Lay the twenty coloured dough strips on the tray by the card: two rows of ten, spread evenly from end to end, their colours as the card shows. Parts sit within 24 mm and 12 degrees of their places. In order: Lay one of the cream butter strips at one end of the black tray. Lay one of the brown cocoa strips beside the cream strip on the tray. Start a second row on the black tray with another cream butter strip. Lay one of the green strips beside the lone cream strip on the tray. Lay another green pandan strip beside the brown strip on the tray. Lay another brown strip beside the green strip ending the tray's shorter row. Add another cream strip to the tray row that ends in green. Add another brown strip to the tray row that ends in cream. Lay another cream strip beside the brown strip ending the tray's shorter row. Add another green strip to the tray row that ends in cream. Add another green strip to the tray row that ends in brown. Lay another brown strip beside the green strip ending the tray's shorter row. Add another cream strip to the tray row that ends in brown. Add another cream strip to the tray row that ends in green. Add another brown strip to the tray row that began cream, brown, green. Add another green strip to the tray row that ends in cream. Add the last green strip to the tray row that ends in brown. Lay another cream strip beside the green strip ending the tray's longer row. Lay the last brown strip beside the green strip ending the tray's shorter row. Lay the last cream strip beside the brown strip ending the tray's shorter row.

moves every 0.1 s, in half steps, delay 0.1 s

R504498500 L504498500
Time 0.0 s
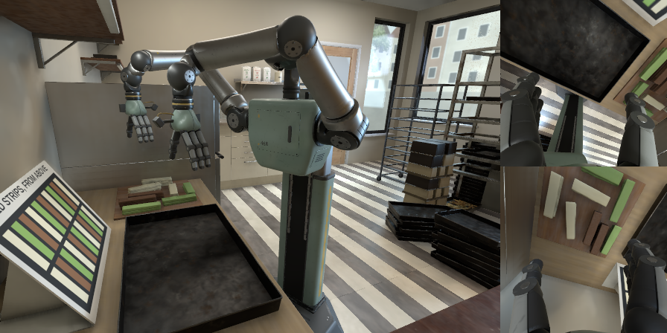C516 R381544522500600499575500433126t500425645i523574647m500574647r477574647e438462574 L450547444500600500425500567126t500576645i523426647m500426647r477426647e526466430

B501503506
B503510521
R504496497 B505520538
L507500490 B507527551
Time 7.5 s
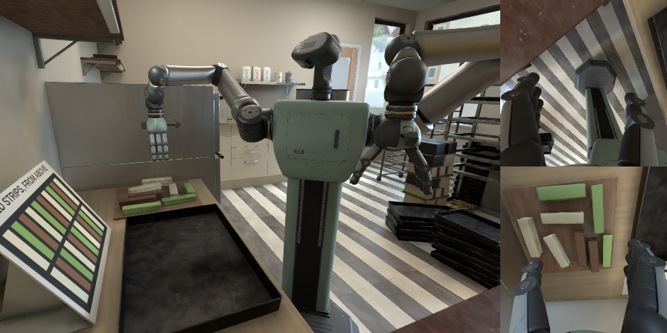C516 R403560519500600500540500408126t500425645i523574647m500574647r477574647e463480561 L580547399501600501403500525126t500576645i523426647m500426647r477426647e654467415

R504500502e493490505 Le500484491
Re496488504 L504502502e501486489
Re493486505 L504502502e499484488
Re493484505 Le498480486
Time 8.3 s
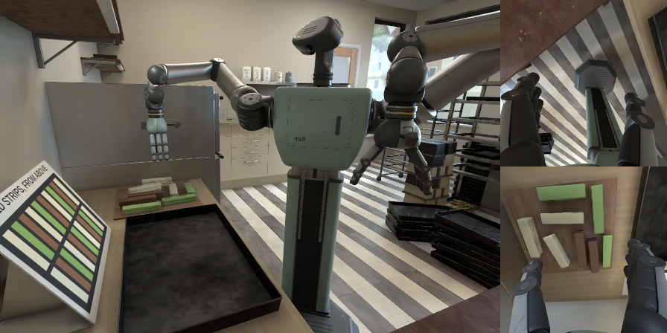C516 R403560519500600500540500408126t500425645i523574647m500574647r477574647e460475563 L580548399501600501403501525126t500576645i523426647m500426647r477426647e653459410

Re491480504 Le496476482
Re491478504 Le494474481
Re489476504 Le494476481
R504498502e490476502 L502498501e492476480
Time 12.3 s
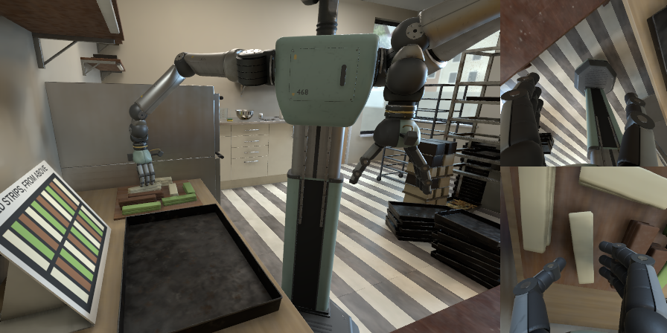C516 R377597537500600500564500424050t500463645i523531646m500531646r477531646e430472548 L580547399501600501403501525126t500576645i523426647m500426647r477426647e645439394

hold
Rt500501500
R502498501i500499500m500499500r500499500
R504510500t500505500i500495500m500495500r500495500
R506522501
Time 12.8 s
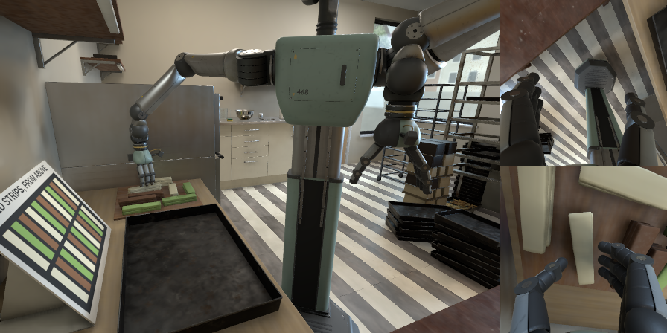C516 R377598537500600500564500423046t500466645i523530646m500530646r477530646e430472548 L580547399501600501403501525126t500576645i523426647m500426647r477426647e645439394

R504522500t500505500i500495500m500495500r500495500
R502516501499502502500t500505500i500495500m500495500r500495500
Rt500505500i500495500m500495500r500495500
Rt500505500i500495500m500495500r500495500
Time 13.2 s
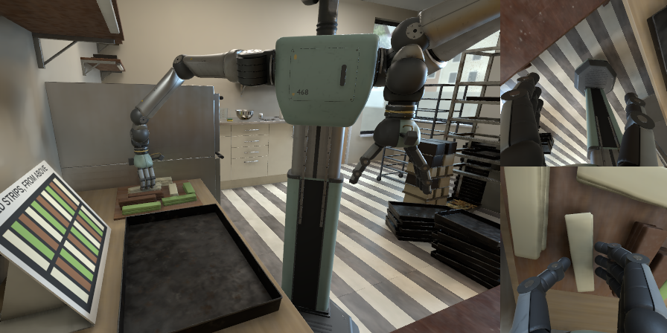C516 R377602536500600500564500423036t500470645i523525646m500525646r477525646e429474547 L580547399501600501403501525126t500576645i523426647m500426647r477426647e645439394

Rt500505500i500495500m500495500r500495500
Rt500501500i500500501m500499500r500499500
R502498501t500504499i500499500
Rt500505498i500499499m500499499r500499499
Rt500506499i500497499m500497499r500497499
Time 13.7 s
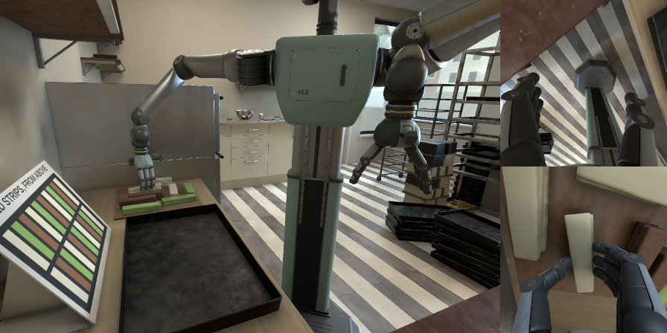C516 R377602536500600500564500423031t500473645i523521647m500522647r477522647e429474547 L580547399501600501403501525126t500576645i523426647m500426647r477426647e645439394

R503496499t500505499
R504484497
R509470491502502501500
R523464464504504502500
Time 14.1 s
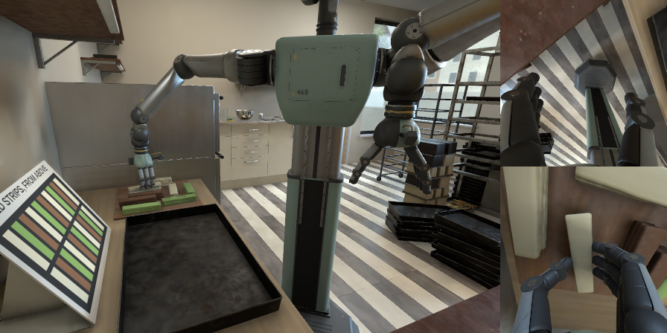C516 R378601536500600500564500423029t500474645i523521647m500521646r477521646e430473547 L580547399501600501403501525126t500576645i523426647m500426647r477426647e645439394

R536464433505508503500e512486515
R542474416505510503500
R545484406505508503500
R547494407505508503500
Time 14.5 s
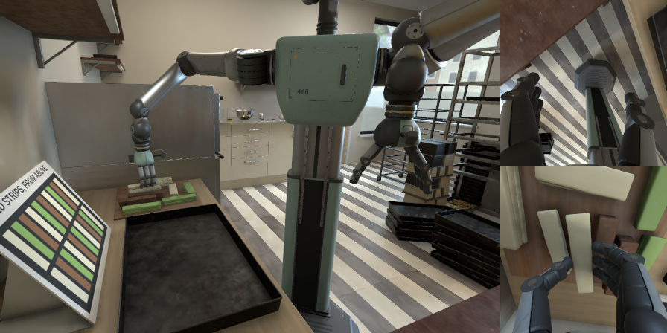C516 R385594521498600504559504419028t500475645i523520647m500520646r477521646e432470550 L580547399501600501403501525126t500576645i523426647m500426647r477426647e645439394

R548498405505510503500
R547498407505510503500
R550498406505508503500
R549498408505508503500e468528448
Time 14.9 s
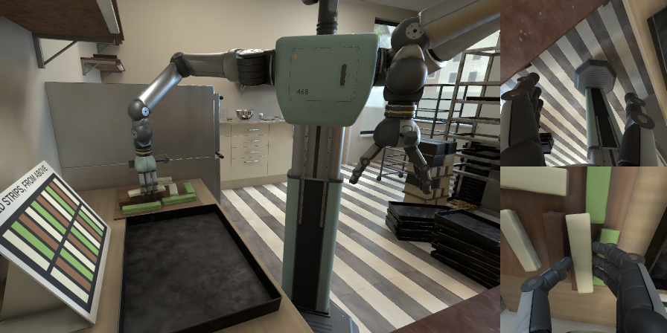C516 R396594498496599509552510415028t500475645i523520647m500520646r477521646e426473541 L580547399501600501403501525126t500576645i523426647m500426647r477426647e644438394

R548498405504510504500
R547498407506510505500
R547502407507508504500
R546510409505508503500
